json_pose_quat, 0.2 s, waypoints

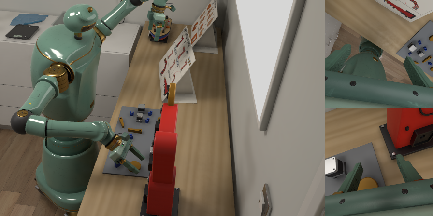R 556 -498 82, 77 -1 -64, 0 -100 1, 70. L 440 176 342, -14 -2 -99, 48 -88 -5, 110. Base. Camera 808 -1513 1128, -14 80 -59, 97 21 6
{"right": {"position": [0.556, -0.498, 0.082], "rotation": [0.006, 0.904, 0.000, 0.427], "gripper": 0.070}, "left": {"position": [0.440, 0.176, 0.342], "rotation": [0.007, -0.966, -0.250, 0.071], "gripper": 0.110}, "base": [0.000, 0.000, 0.000]}

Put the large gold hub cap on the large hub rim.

{"right": {"position": [0.551, -0.483, 0.076], "rotation": [-0.002, 0.936, 0.019, 0.352]}}
